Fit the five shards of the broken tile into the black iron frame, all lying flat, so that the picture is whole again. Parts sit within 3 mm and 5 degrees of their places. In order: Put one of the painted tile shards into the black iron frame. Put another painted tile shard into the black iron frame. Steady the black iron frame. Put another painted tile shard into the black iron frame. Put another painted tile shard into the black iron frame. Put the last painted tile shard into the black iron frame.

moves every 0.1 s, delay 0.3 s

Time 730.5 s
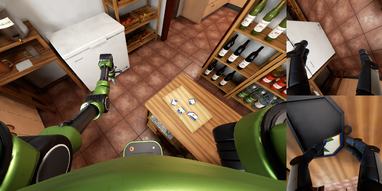C562 R675726246508600504588492546061t500460645i512538647m488538647e606639252 L433694408497588548504548412126t500575645i512426647m488426647e438631310

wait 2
R494495510501505499500t500496500i500505500m500504500
R488493523501511498500t500493500i500508500m500508500
R480494541503517494500t500493500
R474498554505522491500
R468500563506526490500
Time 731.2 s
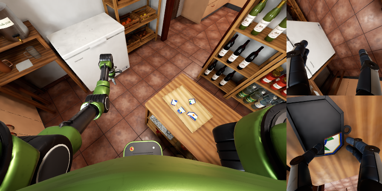C562 R675725246508600504589492545062t500460645i512539647m488539647e605639252 L433694408497588548504548412126t500575645i512426647m488426647e438631310

R464499568507530491500
R461496569507533495500
R459494570507534500500
R459492569506533506500
R460491569505531511500
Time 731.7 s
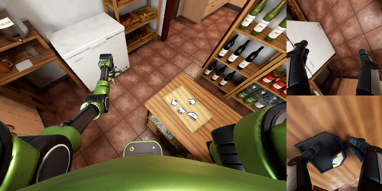C562 R666724266519598505596480518075t500453645i512545647m488546647e589648256 L433694408497588548504548412126t500575645i512426647m488426647e438631310

R460490568504528514500
R461491568503526514500
R461493568502526513500
R462496568501526510500
R463498569501528507500
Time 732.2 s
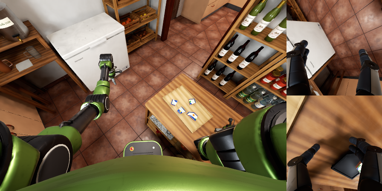C562 R651721293515599503596486474075t500453645i512545647m488546647e578652260 L434694408497588548504548412126t500575645i512426647m488426647e439631310

R463501569501528505500
R463502570501530504500
R462503570501530503500
R462505570501531502500
R463507570501530501500
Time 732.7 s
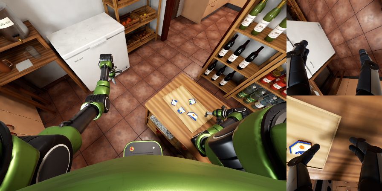C562 R637720319503600500582497442075t500453645i512545647m488546647e575652265 L434694407497588548504548412126t500575645i512426647m488426647e439631310

R463509569502529501500
R465511565502527501500
R471513553502523501500
R479514539501519500500
R487510524
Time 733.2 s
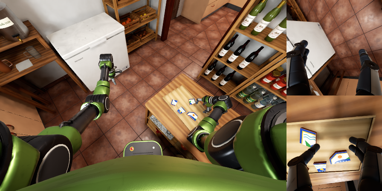C562 R623722346500600499553499415075t500453645i512545647m488546647e572652271 L434694407497588548504548412126t500575645i512426647m488426647e439631310

R493506512501507499500
hold
hold
hold
hold
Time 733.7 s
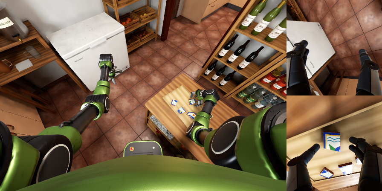C562 R614727361499600499532500405075t500453645i512545647m488546647e571651276 L434694407497588548504548412126t500575645i512426647m488426647e439631309

R497505501t500505500i500496500m500496500
R495510502500501500500i500495500
R495513502t500505500m500495500
R496512501t500505500i500495500m500495500
R498509500t500505500i500495500m500495500
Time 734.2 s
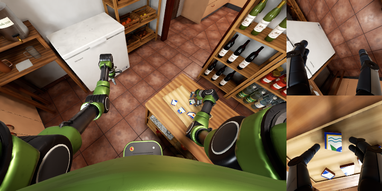C562 R614728362500600500531500405072t500455645i512544647m488544647e570651277 L434694407497588548504548412126t500575645i512426647m488426647e439631310

Rt500505500i500495500m500495500
Rt500505500i500495500m500495500
Rt500505500i500495500m500495500
Rt500505500i500495500m500495500
Rt500505500i500495500m500495500
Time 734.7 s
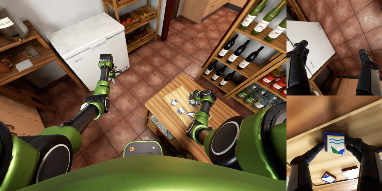C562 R613732362500600500530500405058t500462645i512537647m488538647e571650278 L434694407497588548504548412126t500575645i512426647m488426647e439631310

Rt500505500i500495500m500494500
Rt500502499i500498499m500498499
Rt500507499i500495499m500495499
Rt500512497i500491498m500491498
Rt500513497
Ri500490498m500489498
Ri500489498
hold
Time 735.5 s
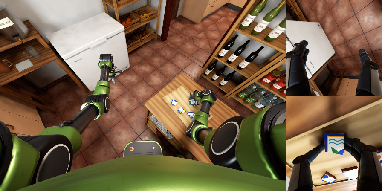C562 R613732362500600500530500405047t500468645i512532647m488533647e571650278 L434694407497588548504548412126t500575645i512426647m488426647e439631310

R499498499
R499492499
R500486498500498500500
R504481489500490500500
R509480476499480500500
R516481460498468500500
R521483446497458500500
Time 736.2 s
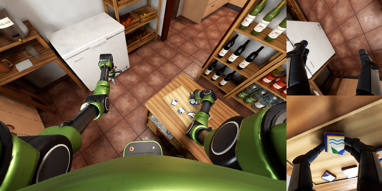C562 R613731362500600500530500405047t500469645i512532647m488533647e570650277 L434694407497588548504548412126t500575645i512426647m488426647e439631309

R525486436498451500500
R526488430499447499500
R527491428499446498500
R526493427500447496500
R527498428500448491500
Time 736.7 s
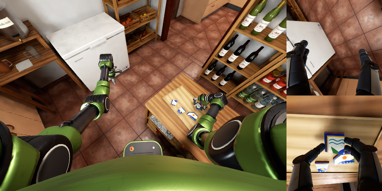C562 R620724345501600498571498429047t500469645i512532647m488533647e572651273 L434694407497588548504548412126t500575645i512426647m488426647e439631310

R527502429500449487500
R527506429499448483500
R528506428497446482500
R528504426493442485500
R528500425489439490500
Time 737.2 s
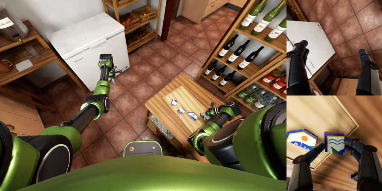C562 R630723321510599502598490485047t500469645i512532647m488533647e572652266 L434694407497588548504548412126t500575645i512426647m488426647e438631310

R528496424485439498500
R527492425482441505500
R527490426481445510500
R526489427481448512500
R527492427484450511500
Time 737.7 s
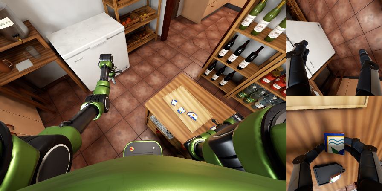C562 R643724291522597510574477563047t500469645i512532647m488533647e567654259 L434694408498588548505548412126t500575645i512426647m488426647e439631310

R527496427487449509500
R529500427490448507500
R529503426492446505500
R528507427493447502500
R526509431493450501500
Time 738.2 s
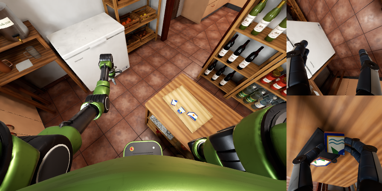C562 R652721266506600500523498597047t500469645i512532647m488533647e571654258 L434694408497588548504548412126t500575645i512426647m488426647e438631310

R521511443495457499500
R515512457496465498500
R509510474498477498500
hold
R502502494
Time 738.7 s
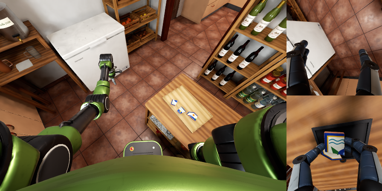C562 R663725239502600495453505588047t500469645i512532647m488533647e569654253 L434694408497588548504548412126t500575645i512426647m488426647e439631310

hold
hold
hold
hold
R499501499500499499500
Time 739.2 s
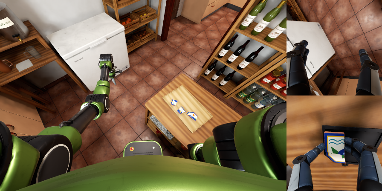C562 R665727234505600494441507580047t500469645i512532647m488533647e568654252 L434694408497588548504548412126t500575645i512426647m488426647e439631310

R499504499500498500500
R499508499
R499511499500499500500
R499510498
R498507498
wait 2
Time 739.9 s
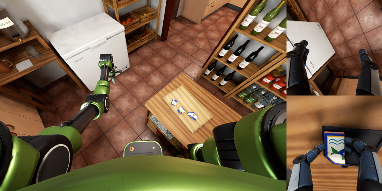C562 R665729234505600494439508579047t500469645i512532647m488533647e568654252 L434694408497588548504548412126t500575645i512426647m488426647e439631310

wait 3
R499500498
hold
hold
Rt500509499i500492499m500492499
Rt500503500i500497500m500497500
Rt500499500i500501500m500501500
Rt500498500i500502500m500502500
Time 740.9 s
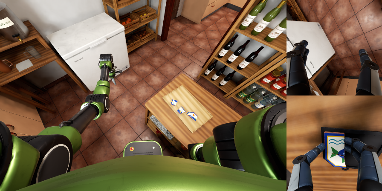C562 R665731233505600494439508579047t500469645i512532647m488533647e568654252 L434694408497588548504548412126t500575645i512426647m488426647e439631310

Rt500497500i500504500m500504500
Rt500497500i500504500m500504500
Ri500504500m500504500
Rm500504500
Ri500503500
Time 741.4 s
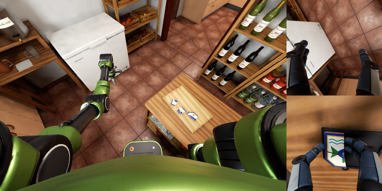C562 R665731233505600494439508579052t500465645i512534647m488534647e568654252 L434694408497588548504548412126t500575645i512426647m488426647e439631310

R501500498i500503500m500503500
R502500496
R503500495
R503500495
R502500495
hold
R500497498i500499501m500499501
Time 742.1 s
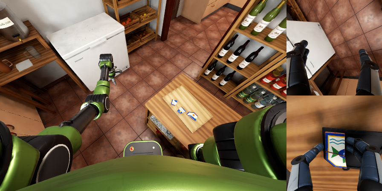C562 R665731233505600494439508579058t500464645i512538646m488539646e568654252 L434694408497588548505548412126t500575645i512426647m488426647e439631310

R499494500
R498487501i500498501m500498501
R498481502i500497500m500498500
R498483501m500498500
Rt500499500m500498499
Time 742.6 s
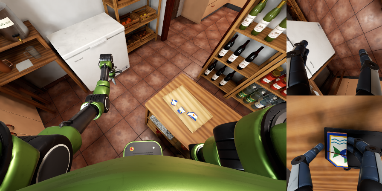C562 R665730232505600494439508579059t500464645i512539647m488540647e569654252 L434694408497588548504548412126t500575645i512426647m488426647e439631310

R499495499
hold
Rt500499500
hold
hold
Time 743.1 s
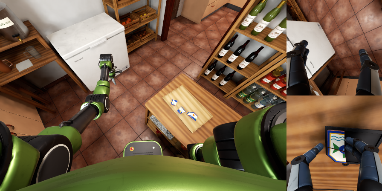C562 R665725232505600494439508579057t500463645i512537647m488537647e567655252 L434694408497588548504548412126t500575645i512426647m488426647e439631310

R499497499 L499497499
R499490499e500491500 L499490499e500490501
R499481499e500482500 L499481499e500481501
R499473499e500474500 L499473499e500473501
R499471499e500471500 L499471499e500470501
R499474499e500472500 L499473498e500471501
R499481499e501480500 L499481499e500479501
